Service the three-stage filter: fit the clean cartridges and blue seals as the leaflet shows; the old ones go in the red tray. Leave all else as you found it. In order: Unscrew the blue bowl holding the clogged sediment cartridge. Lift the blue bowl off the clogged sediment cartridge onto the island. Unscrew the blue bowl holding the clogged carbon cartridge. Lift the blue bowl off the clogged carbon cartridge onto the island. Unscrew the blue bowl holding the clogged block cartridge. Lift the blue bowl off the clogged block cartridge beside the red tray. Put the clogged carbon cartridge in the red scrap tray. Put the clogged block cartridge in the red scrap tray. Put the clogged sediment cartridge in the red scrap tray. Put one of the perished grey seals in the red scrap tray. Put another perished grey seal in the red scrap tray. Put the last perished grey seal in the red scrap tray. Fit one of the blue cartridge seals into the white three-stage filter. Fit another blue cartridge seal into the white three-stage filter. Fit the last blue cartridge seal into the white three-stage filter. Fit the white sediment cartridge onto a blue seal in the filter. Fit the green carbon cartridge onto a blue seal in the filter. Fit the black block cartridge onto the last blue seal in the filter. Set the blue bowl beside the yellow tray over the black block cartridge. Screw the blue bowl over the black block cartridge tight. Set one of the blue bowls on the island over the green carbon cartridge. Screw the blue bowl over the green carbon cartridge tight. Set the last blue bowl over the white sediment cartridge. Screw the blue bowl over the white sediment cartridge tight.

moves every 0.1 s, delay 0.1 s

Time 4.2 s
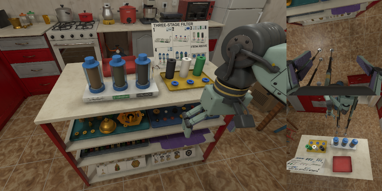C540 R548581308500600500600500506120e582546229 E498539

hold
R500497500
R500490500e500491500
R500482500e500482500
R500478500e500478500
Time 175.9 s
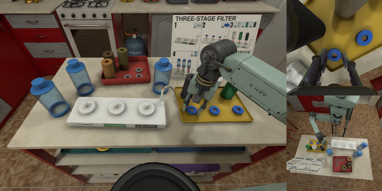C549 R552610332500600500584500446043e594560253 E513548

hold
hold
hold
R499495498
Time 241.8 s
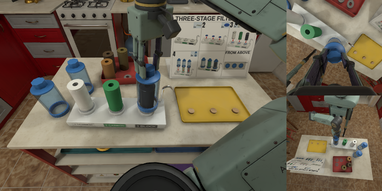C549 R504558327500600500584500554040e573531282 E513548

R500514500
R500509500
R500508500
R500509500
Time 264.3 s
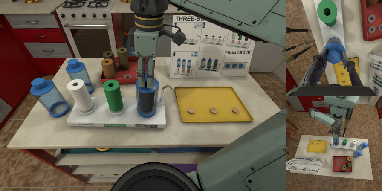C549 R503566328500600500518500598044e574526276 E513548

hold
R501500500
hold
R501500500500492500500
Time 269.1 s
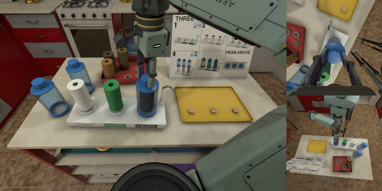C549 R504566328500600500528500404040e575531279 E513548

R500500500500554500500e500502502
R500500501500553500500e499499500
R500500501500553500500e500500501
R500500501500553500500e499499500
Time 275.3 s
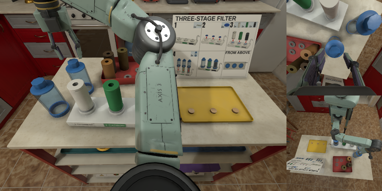C549 R429567363500600500407500462056e505540329 E513548

R499511498500489500500
R499514498
R500515499
R500513499
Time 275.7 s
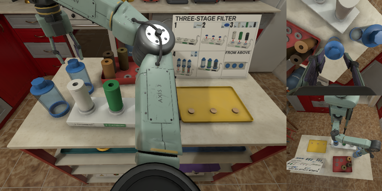C549 R428571363500600500419500441056e506543330 E513548

R500511499500500500500
R500507500
hold
hold
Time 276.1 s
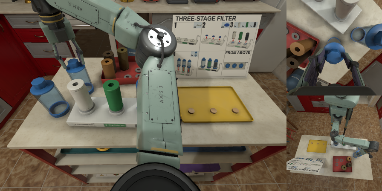C549 R428576362500600500419500441056e508545331 E513548

R500500500500500500474
hold
hold
hold
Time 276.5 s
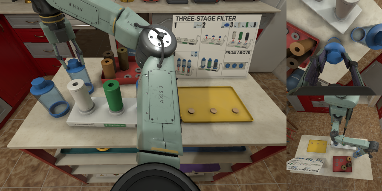C549 R428576362500600500419500441048e508545331 E513548

hold
hold
hold
hold
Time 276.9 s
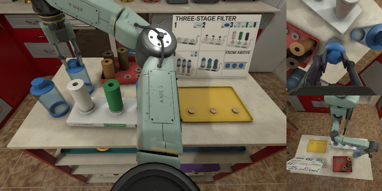C549 R428576363500600500419500441041e508545331 E513548

R500499500
R501491499500499500500
R503481497500498500500
R507468494500496501500
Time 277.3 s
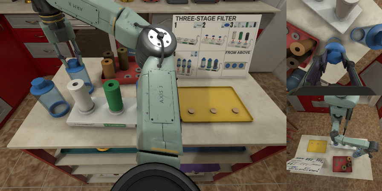C549 R429575362500600500420500440040e507545330 E513548

R512458491500493500500
R516451488500491500500
R518450486500491500500e506469484
R522453484502491503500e520470481
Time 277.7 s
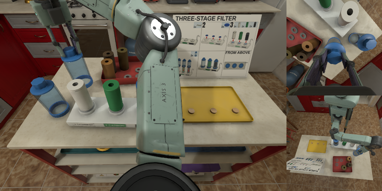C549 R433558359499600500426500433040e508537327 E513548

R527457480505491506500
R531462479506491509500
R533465478507491510500
R535469476506489509500
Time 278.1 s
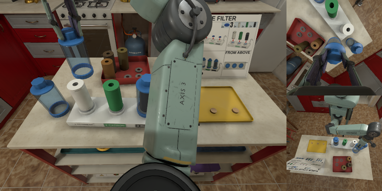C549 R444539351490599506435498424040e521527320 E513548

R538472474506487507500
R538479475504484504500
R537486475502482501500e531503486
R536494476502482499500e532501482
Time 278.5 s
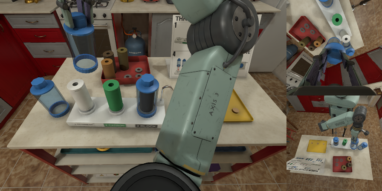C549 R460528340478597512451500413040e539528314 E513548

R537501475502481498500e535503479
R535505476502482498500e533506480
R532506478501483498500e530507480
R524505483501487499500e522506484
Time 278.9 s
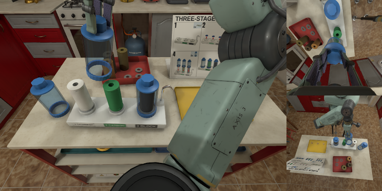C549 R476527330476597510477504403040e554530306 E513548

R517504488501491499500e516505488
R509502494500495500500e508502494
hold
hold
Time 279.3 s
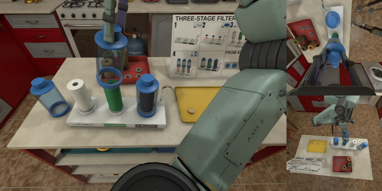C549 R484529325476597508491506401040e561532301 E513548

R496508502499500497500
R491516504498500494500
R486523505497500491500
R484528505497500490500
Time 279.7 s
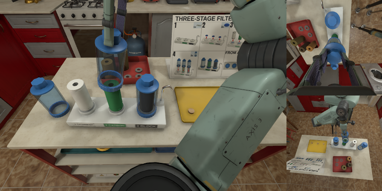C549 R482532325480598506492504400040e560531302 E513548

R483531505497500489500
R484532505497500489500
R488532504497500492500
R494532502
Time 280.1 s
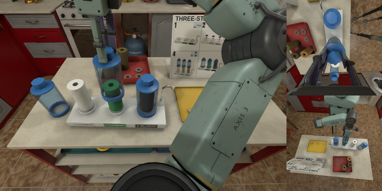C549 R475545327497600501492501400040e552529306 E513548

R499530500
R501528500
R500521500
R500514500
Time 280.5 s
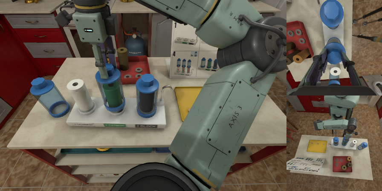C549 R473557328499600500492500400040e554534309 E513548

R500510499
R500508500
R500505500
hold
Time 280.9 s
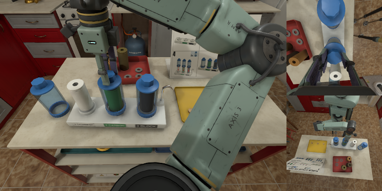C549 R473564328499600500492500400040e555537309 E513548

hold
hold
R499500500500502500500
R499500500500513500500
R499500500500528500500
